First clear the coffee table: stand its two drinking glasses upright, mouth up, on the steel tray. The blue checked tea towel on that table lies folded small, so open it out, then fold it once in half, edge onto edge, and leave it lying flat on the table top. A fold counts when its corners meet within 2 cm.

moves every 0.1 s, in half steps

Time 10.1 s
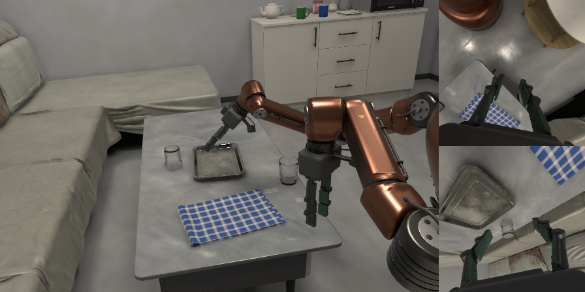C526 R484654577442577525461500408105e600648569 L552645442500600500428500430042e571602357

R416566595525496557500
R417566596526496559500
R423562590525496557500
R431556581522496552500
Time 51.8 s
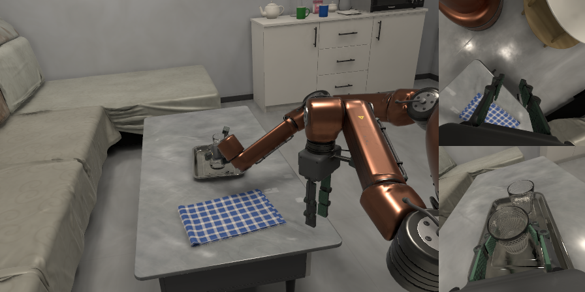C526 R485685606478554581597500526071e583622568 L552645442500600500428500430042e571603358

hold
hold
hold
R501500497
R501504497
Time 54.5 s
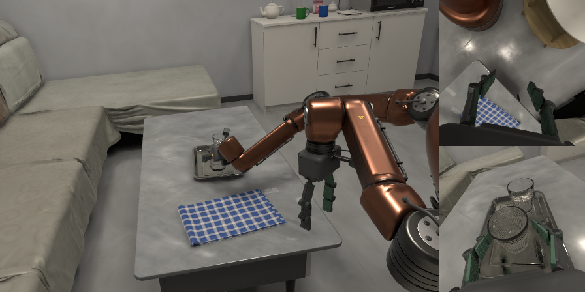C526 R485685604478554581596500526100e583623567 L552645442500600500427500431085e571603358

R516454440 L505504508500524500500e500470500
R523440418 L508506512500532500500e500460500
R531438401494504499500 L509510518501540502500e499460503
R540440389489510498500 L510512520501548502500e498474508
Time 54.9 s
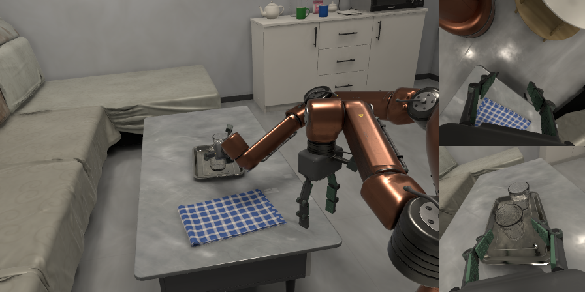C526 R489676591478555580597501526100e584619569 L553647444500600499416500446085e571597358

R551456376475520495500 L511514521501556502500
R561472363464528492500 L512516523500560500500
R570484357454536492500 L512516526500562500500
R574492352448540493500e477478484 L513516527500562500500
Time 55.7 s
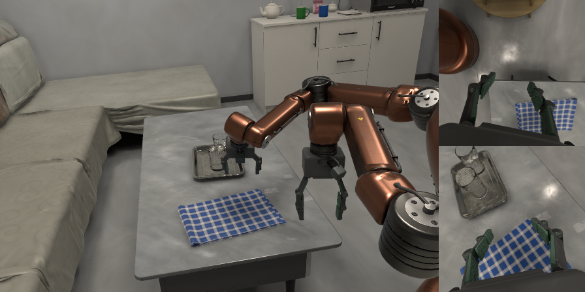C526 R511671545504588547599502488100e580608567 L556652452500600500401500513085e570599364

R578496347445542507500e519468519 L512516526501562502500
R576494349444542510500e528478525 L512516526501562502500
R574500352447542513500 L514514525500560500500
R569510360448540515500 L512514523500556500500
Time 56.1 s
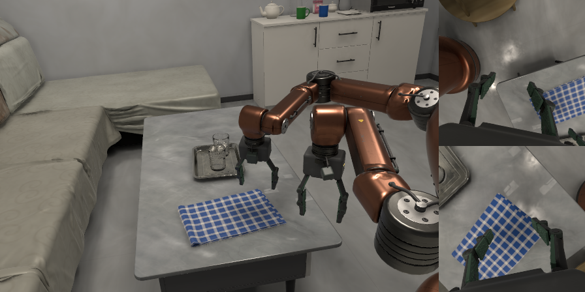C526 R523671521504598518594502465100e584603571 L558655457500600500411500546085e569601368

R557542385458532513500 L510512520500548500500
R542568413468524509500 L508510516500540500500
R524578449 L506508513500530500500
R511570474489506502500 L504506509500522500500
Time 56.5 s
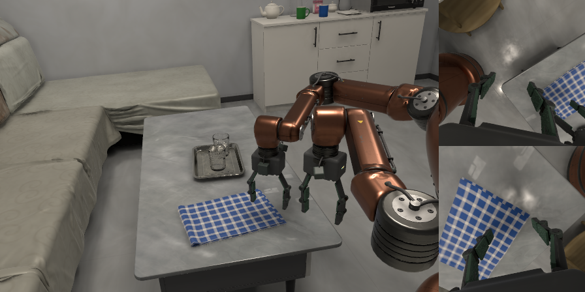C526 R529681508500600502589500453100e588606574 L559657459500600500424500565085e569602371

R503542491 L504502507500514500500
R503520498 L502500503
hold
hold
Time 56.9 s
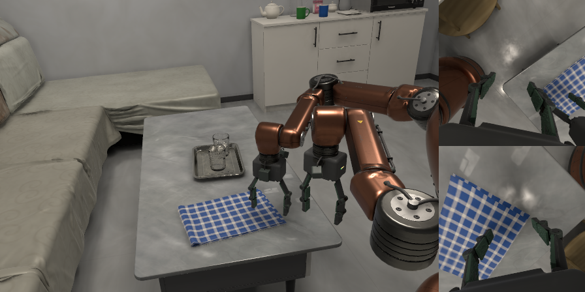C526 R530685507500600500588500453100e588608574 L560657460500600500427500568085e569602372

R500500500
hold
R499502498500500500460
R500506500500500500460
R500510500500500500460
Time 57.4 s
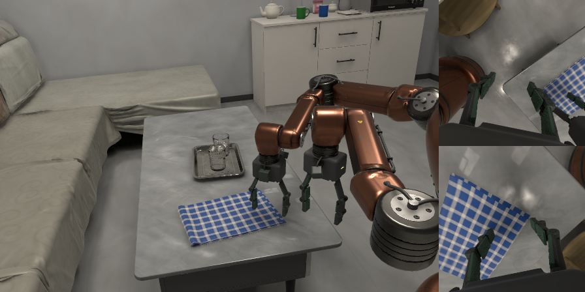C526 R529686507500600500588500453090e588608574 L560657460500600500427500568085e569602372

R500512500500502500460
R499514498500500500460
R499514498500500500465
R499514498
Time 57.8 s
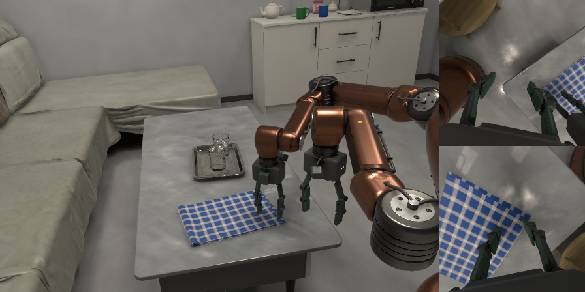C526 R529688507500600500588500453055e588610574 L560657460500600500427500568085e569603372

R500512500
R500512500
R500514500
R499514498
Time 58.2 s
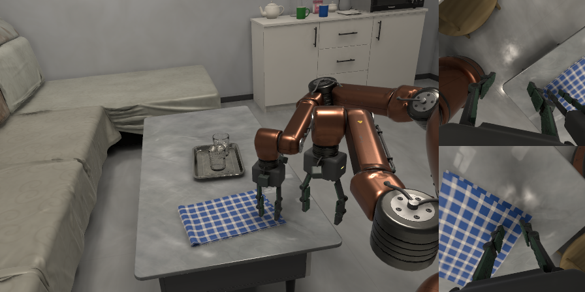C526 R529690507500600500588500453043e588611574 L560657460500600500427500568085e569602372

R499514498
R500512500
R500510500
R501510502
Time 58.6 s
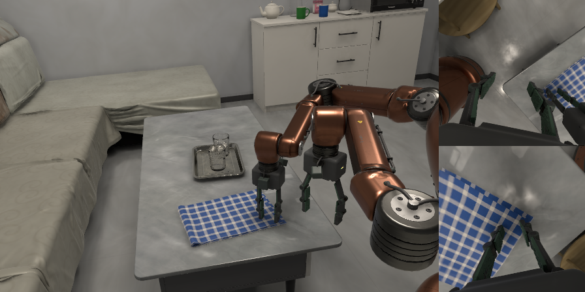C526 R529692507500600500588500453043e588612573 L560657460500600500427500568085e569602372

R500510500
R500500500
hold
hold
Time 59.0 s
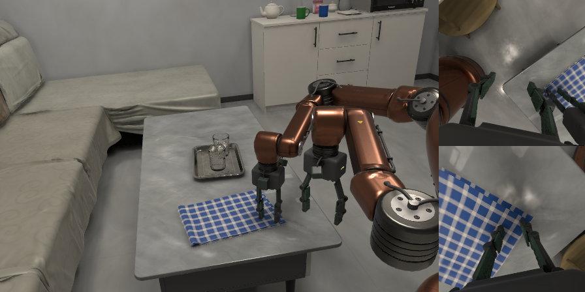C526 R529692507501600500588499453043e588612573 L560657460500600500427500568085e569603372

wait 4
R501500502
R501500502501500502500
R501502502
hold
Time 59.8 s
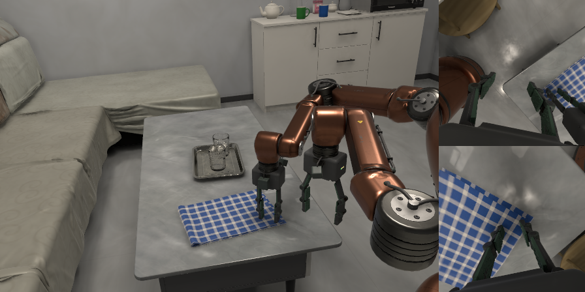C526 R529692507500600500588500453043e588612573 L560657460500600500427500568085e569602372

hold
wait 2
R500502500500500500490
R500502500500500500490
R500502500500500500490
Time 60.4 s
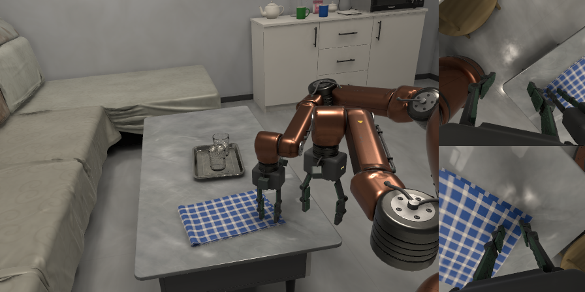C526 R529692507500600500588500453036e588612573 L560657460500600500427500568085e569602372

R500502500501500502490
R500502500501500502490
R501502502501500502490
R501502502500500500490
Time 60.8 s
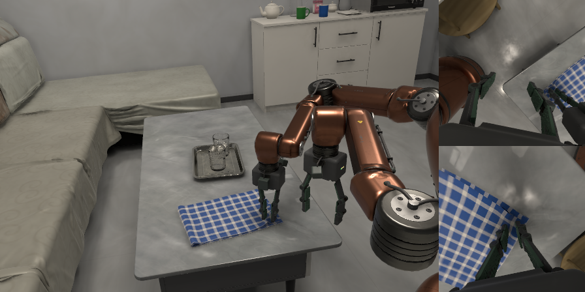C526 R529693507500600500588500453019e588613573 L560657460500600500427500568085e569603372

R501502502500500500491
R500502500500500500492
hold
R500500500500500500495
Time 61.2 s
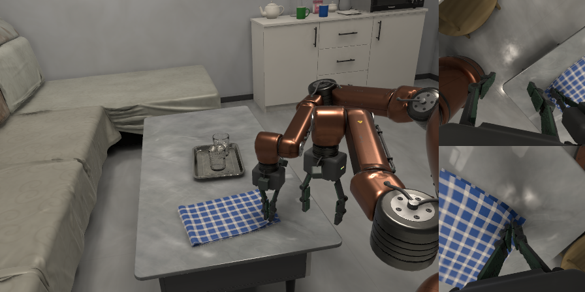C526 R529693507500600500588500453005e588613573 L560657460500600500427500568085e569602372

hold
hold
hold
hold
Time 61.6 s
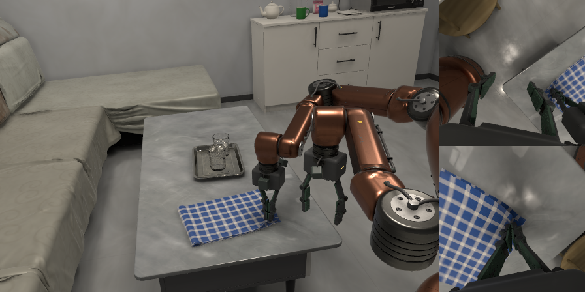C526 R529693507500600500588500453002e588613573 L560657460500600500427500568085e569602372

R497484507500504500500 L493506514498504501500
R494464516500506500500 L483512530496510505500
R487436535500514500500 L468524557493520507500
R480416554500520500500 L454532580492528510500
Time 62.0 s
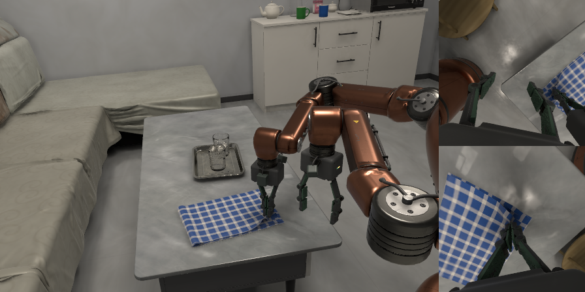C526 R528688509500600500587500451002e589610574 L557659464499600498430501572085e569603377

R472406575500532500500 L440540598492534513500
R465406594500540500500 L433546610492538513500
R461412609500550500500 L432546616494538513500
R455422618500556500500 L430546617496538512500
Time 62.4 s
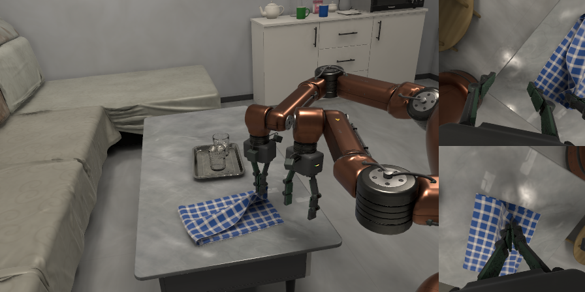C526 R523674523500600500575500434002e594600578 L547666481493600493446502584085e570603397

R455432618500558500500 L429550615497536514500
R457444614500556500500 L430556612499534513500
R463458598503550501500 L438566602499530510500
R472476578503542501500 L447570587501524509500
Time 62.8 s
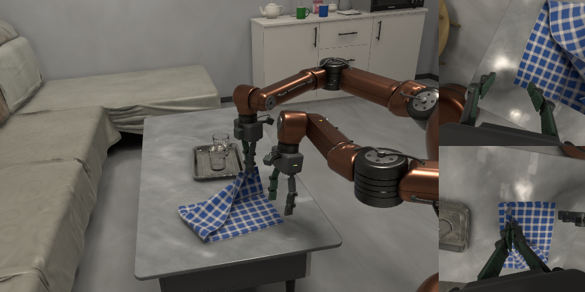C526 R515664542500600499550499414002e597594580 L536675499487599493463502593085e578606421

R483490551503530501500 L460564564502518506500
R489498531501520502500 L471550543502512506500
L485528524
L493512512
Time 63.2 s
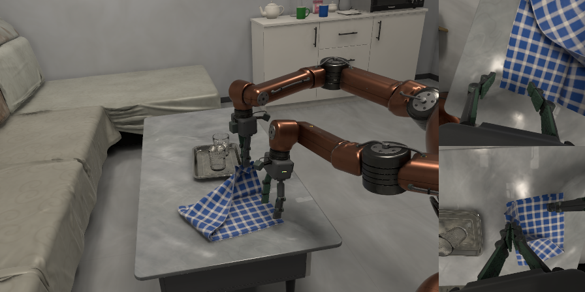C526 R513663549500600500538500407002e597594580 L530684508484599494471501596085e588611436

hold
hold
hold
L500502500501500502460
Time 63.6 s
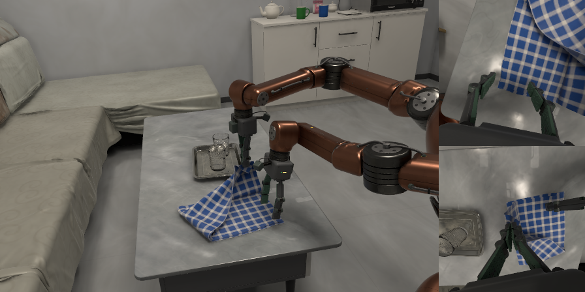C526 R512663549499600500537500407002e597594580 L530685508483598494471501596085e589611436

L498506501499500503460
L499510503499500506460
L499512506499500506462
L499512506500500507500
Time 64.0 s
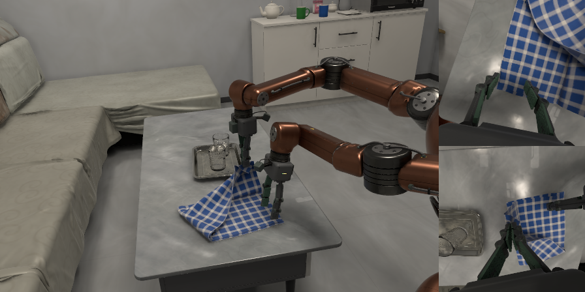C526 R513663549499600500537500407002e597594580 L530686509481598494471500596063e589612437

R502498499 L500512504499500506500
L500512504497500507500
L500512504497500507500
L500512504498500508500
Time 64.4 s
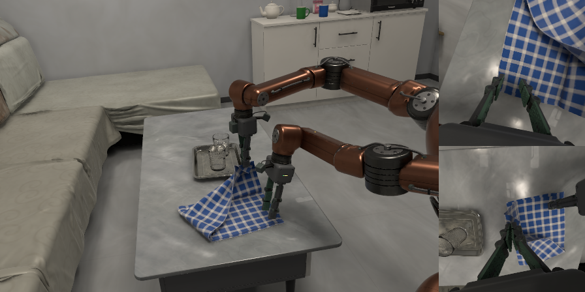C526 R513663549499600500537500407002e597594580 L530689510478597493471501596042e591614438

L499512503
L499512503
L500510500
L500510500
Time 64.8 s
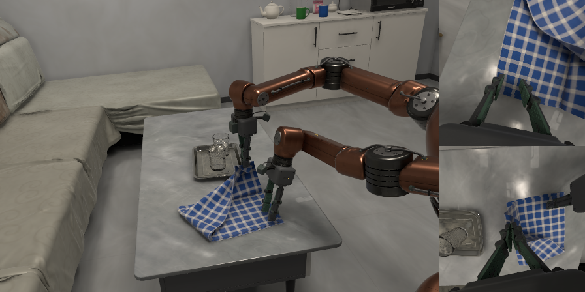C526 R513663549499600500537500407002e597594580 L529691510476597492471500596042e591615439

L502510499
L502510499
L502512499
L502514499
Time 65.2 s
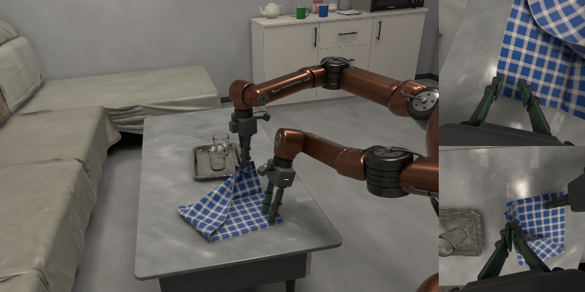C526 R513663549499600500537500407002e597594580 L529692510475597492471500596042e592616439

L502498499
hold
hold
hold
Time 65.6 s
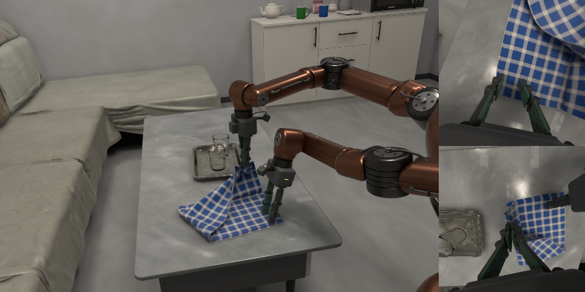C526 R513663549500600500537500407002e597594580 L529692510476597492471500596042e592616439

hold
hold
hold
L500500500
L500502500
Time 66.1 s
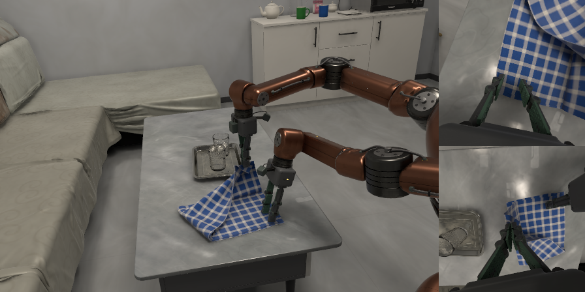C526 R513663549499600500537500407002e597594580 L529692510476597492471500596042e592616439

hold
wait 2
L502502499
hold
hold
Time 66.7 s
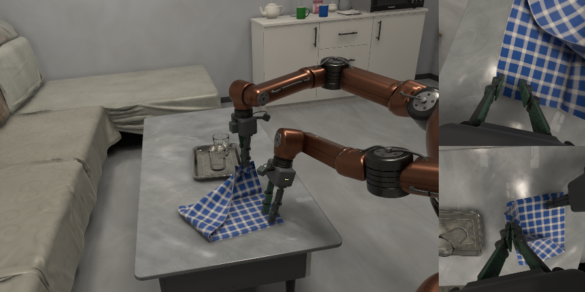C526 R513663549499600500537500407002e597594580 L529692510475597492471500596042e592616439

hold
L500502500500500500490
L500502500500500500490
L500502500501500502490
L502502499501500502490
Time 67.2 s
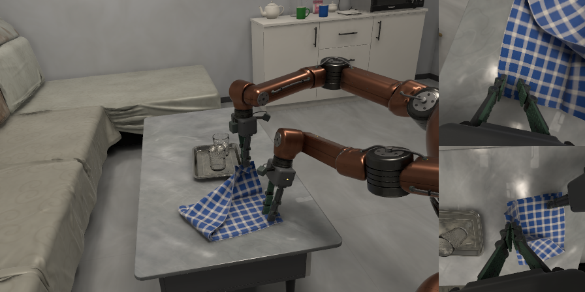C526 R513663549499600500537500407002e597594580 L529692510475597492471500596031e592616439

L502502499501500502490
L502502499500500500490
L500502500500500500490
L500502500500500500491
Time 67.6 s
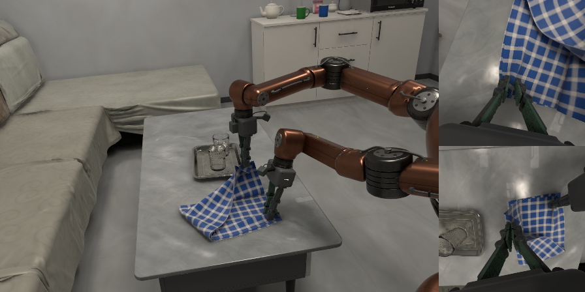C526 R513663549499600500537500407002e597594580 L529692510475596492471500596013e591616439

L500502500500500500494
L502502499500500500494
hold
hold
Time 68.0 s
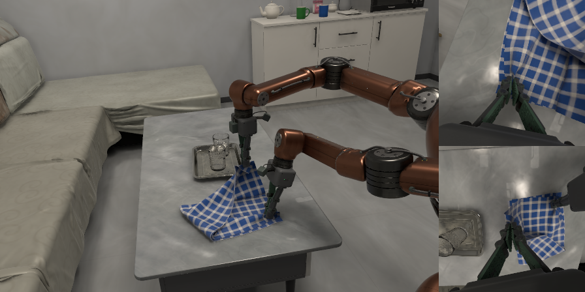C526 R513663549499600500537500407002e597594580 L529692510475596492471500596004e592616439

hold
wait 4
L501478497500496500500
L498456494502492499500
L496440493502488499500
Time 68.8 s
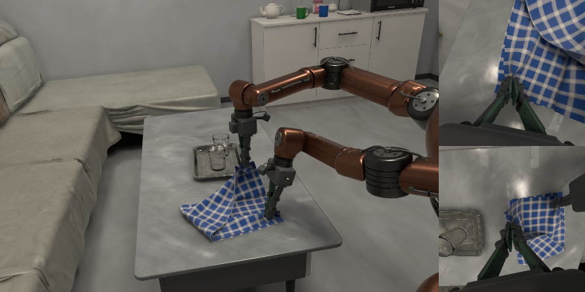C526 R513663549500600500537500407002e597594580 L529691510475597492470500595004e591615438

L496438493500488500500
L498456494500492500500
L501476497
hold
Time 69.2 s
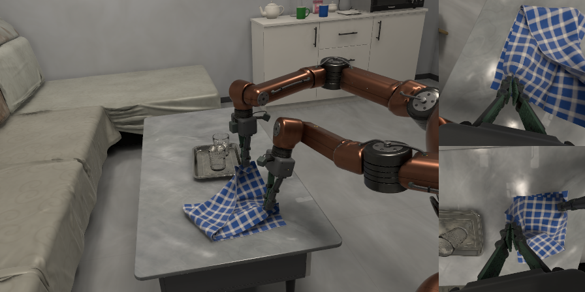C526 R513663549499600500537500407002e597594580 L529682509476597491464500593004e589611437

hold
hold
hold
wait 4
L503514501500504500500
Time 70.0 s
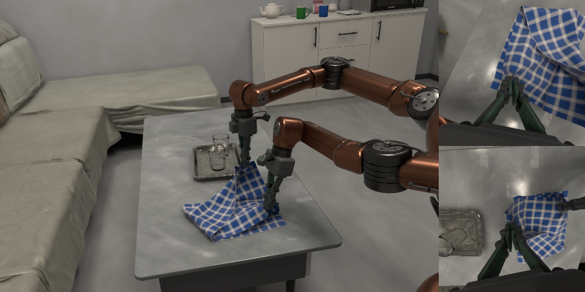C526 R513663549499600500537500407002e597594580 L529682509476597491465500593004e589611437

L504532502500508500500
L506548506500510500500
L506548506500510500500
L505534504501508502500
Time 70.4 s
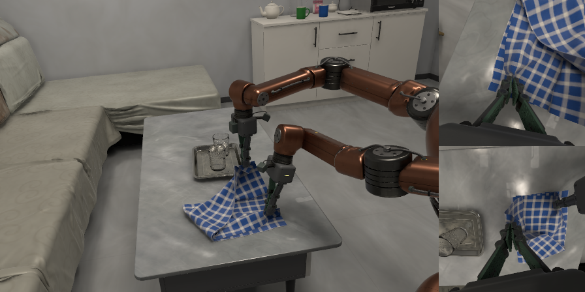C526 R513663549500600500537500407002e597594580 L530689510476597492470500595004e591614438

hold
hold
L500500500500500500500
hold
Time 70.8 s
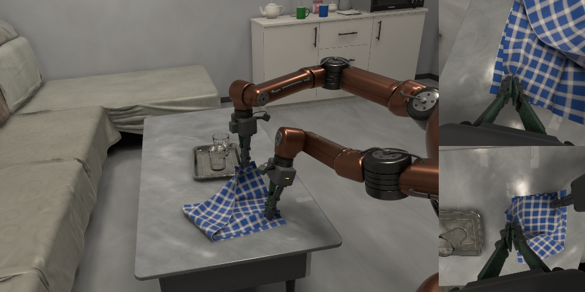C526 R513663549499600500537500407002e597594580 L529691510475597493471500596004e590616437

hold
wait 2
L500502500
L500506500
L502510499
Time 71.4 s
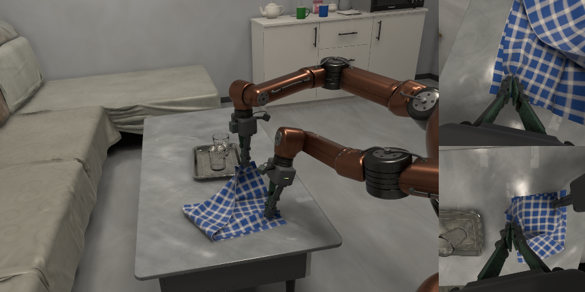C526 R513663549499600500537500407002e597594580 L529691510475597492471500596004e591616438

L502512499
L502514499
L500514500
L502498499
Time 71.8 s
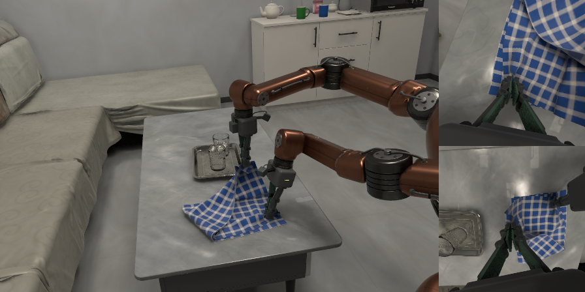C526 R513663549499600500537500407002e597594580 L529693510475596493471500596004e592617438

hold
hold
hold
hold
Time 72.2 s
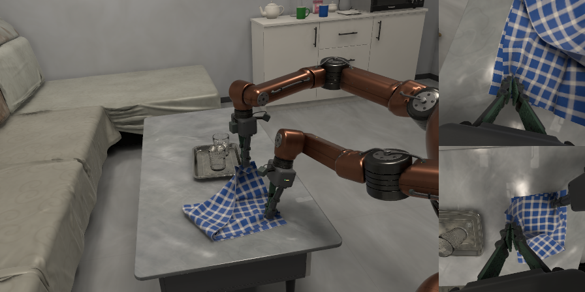C526 R513663549500600500537500407002e597594580 L530692510475597493471500596004e591617438

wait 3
L500500500
L500502500
hold
hold
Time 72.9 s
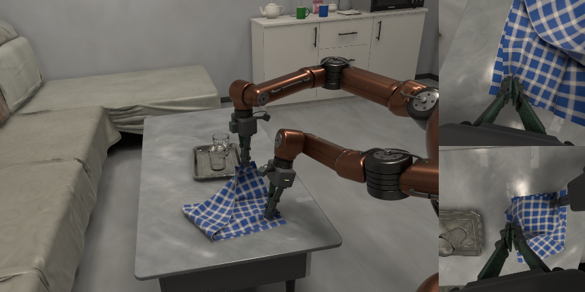C526 R513663549499600500537500407002e597594580 L529693510475597492471500596004e592617438

L502502499500500500540
hold
hold
hold
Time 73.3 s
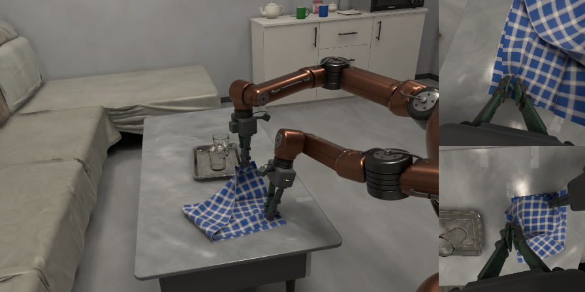C526 R513663549499600500537500407002e597594580 L530692510475597492471500596020e592617438

hold
hold
hold
hold
